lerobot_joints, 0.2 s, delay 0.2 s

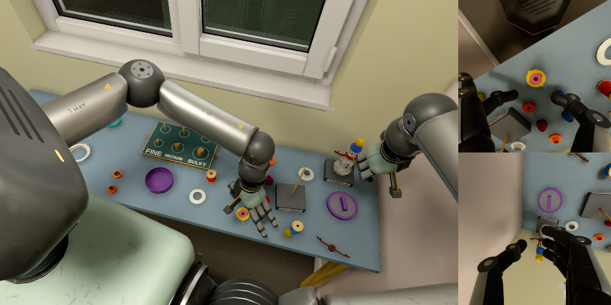R joints 124 64 -122 104 -75 -6 14, 578 -439 255, 35 -15 -93, -35 89 -28, 25, tips 0 -22 145, 23 20 147, 0 20 147, -23 20 147. L joints 89 -13 -108 81 -72 2 71, 420 -147 64, 0 0 -100, 40 92 0, 49, tips 0 34 131, 23 -100 131, 0 -32 132, -23 -100 131. Torso joints 700. Camera 50 -213 874, 54 20 -82, 40 -91 5
{"right_j1.pos": 124.2, "right_j2.pos": 63.9, "right_j3.pos": -122.0, "right_j4.pos": 104.4, "right_j5.pos": -74.8, "right_j6.pos": -5.9, "right_j7.pos": 13.8, "right_grip.pos": 20, "right_thumb_x.pos": 0.0, "right_thumb_y.pos": -22.3, "right_thumb_z.pos": 144.8, "right_index_x.pos": 23.0, "right_index_y.pos": 20.4, "right_index_z.pos": 146.5, "right_middle_x.pos": 0.0, "right_middle_y.pos": 20.4, "right_middle_z.pos": 146.5, "right_ring_x.pos": -23.0, "right_ring_y.pos": 20.4, "right_ring_z.pos": 146.5, "left_j1.pos": 89.1, "left_j2.pos": -13.4, "left_j3.pos": -107.8, "left_j4.pos": 80.9, "left_j5.pos": -72.2, "left_j6.pos": 1.6, "left_j7.pos": 71.0, "left_grip.pos": 39, "left_thumb_x.pos": 0.0, "left_thumb_y.pos": 34.3, "left_thumb_z.pos": 130.5, "left_index_x.pos": 23.0, "left_index_y.pos": -100.1, "left_index_z.pos": 131.5, "left_middle_x.pos": 0.0, "left_middle_y.pos": -32.4, "left_middle_z.pos": 131.7, "left_ring_x.pos": -23.0, "left_ring_y.pos": -100.1, "left_ring_z.pos": 131.5, "t1.pos": 699.6}

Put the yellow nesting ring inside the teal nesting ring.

{"right_j1.pos": 124.3, "right_j2.pos": 63.9, "right_j3.pos": -122.0, "right_j4.pos": 104.5, "right_j5.pos": -74.8, "right_j6.pos": -5.8, "right_j7.pos": 13.8, "right_grip.pos": 20, "right_thumb_x.pos": 0.0, "right_thumb_y.pos": -22.8, "right_thumb_z.pos": 145.0, "right_index_x.pos": 23.0, "right_index_y.pos": 20.5, "right_index_z.pos": 146.5, "right_middle_x.pos": 0.0, "right_middle_y.pos": 20.5, "right_middle_z.pos": 146.5, "right_ring_x.pos": -23.0, "right_ring_y.pos": 20.6, "right_ring_z.pos": 146.5, "left_j1.pos": 89.1, "left_j2.pos": -13.1, "left_j3.pos": -107.3, "left_j4.pos": 80.9, "left_j5.pos": -72.5, "left_j6.pos": 1.7, "left_j7.pos": 71.9, "left_grip.pos": 39, "left_thumb_x.pos": 0.0, "left_thumb_y.pos": 34.2, "left_thumb_z.pos": 130.7, "left_index_x.pos": 23.0, "left_index_y.pos": -103.3, "left_index_z.pos": 128.3, "left_middle_x.pos": 0.0, "left_middle_y.pos": -32.8, "left_middle_z.pos": 131.8, "left_ring_x.pos": -23.0, "left_ring_y.pos": -102.5, "left_ring_z.pos": 129.2, "t1.pos": 699.5}
